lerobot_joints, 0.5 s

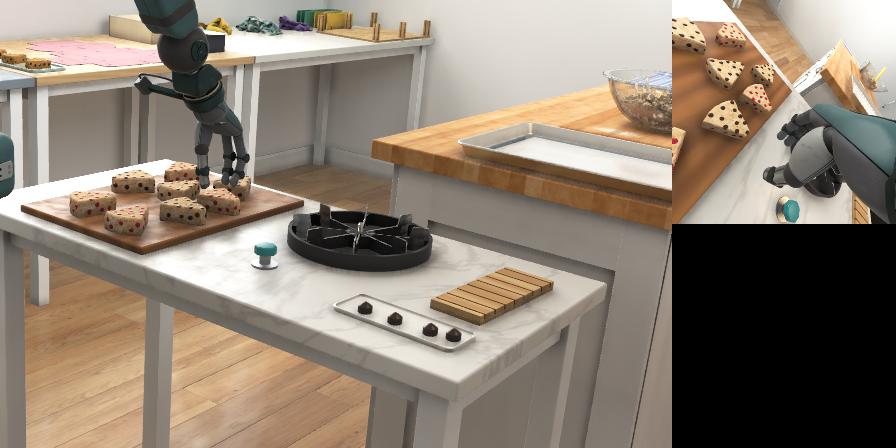R joints 22 33 117 -1 -9, 546 -185 109, -12 -5 -99, 96 -25 -10, 46, tips 15 16 125, 24 78 125, 6 78 126. Torso joints 670. Base. Camera -882 -834 534, 91 28 -30, 32 -94 8
{"j1.pos": 21.9, "j2.pos": 33.2, "j3.pos": 116.6, "j4.pos": -1.5, "j5.pos": -8.8, "grip.pos": 48, "thumb_x.pos": 14.9, "thumb_y.pos": 16.2, "thumb_z.pos": 124.5, "index_x.pos": 23.6, "index_y.pos": 77.6, "index_z.pos": 125.5, "middle_x.pos": 6.0, "middle_y.pos": 77.8, "middle_z.pos": 125.6, "t1.pos": 669.5, "forward.pos": 0.0, "left.pos": 0.0, "turn_left.pos": 0.0}

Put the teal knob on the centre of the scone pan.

{"j1.pos": 37.2, "j2.pos": 34.2, "j3.pos": 121.5, "j4.pos": -12.1, "j5.pos": 3.2, "grip.pos": 48, "thumb_x.pos": 15.1, "thumb_y.pos": 16.4, "thumb_z.pos": 124.6, "index_x.pos": 23.6, "index_y.pos": 77.3, "index_z.pos": 125.5, "middle_x.pos": 6.0, "middle_y.pos": 77.4, "middle_z.pos": 125.5, "t1.pos": 669.5, "forward.pos": 0.0, "left.pos": 0.0, "turn_left.pos": 0.0}
